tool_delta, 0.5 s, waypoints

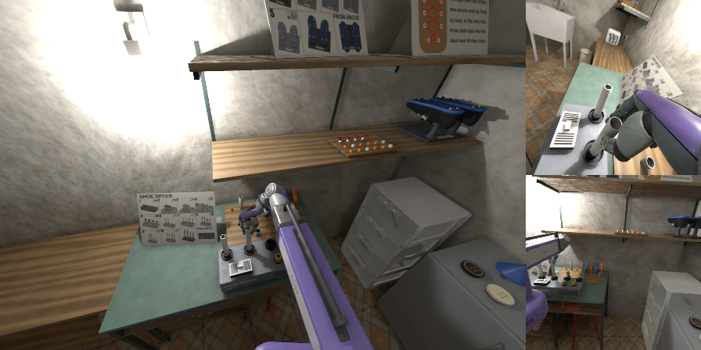R -69 679 480, -3 96 -28, -98 2 18, 18, tips 16 28 122, 24 61 122, 7 61 123, -7 28 64, -17 30 56. Base. Camera 922, 0 60 80, 100 0 0

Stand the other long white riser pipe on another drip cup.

R494500519495500517485t500512496i499496499m499493498r500500499l501500500 B500500500
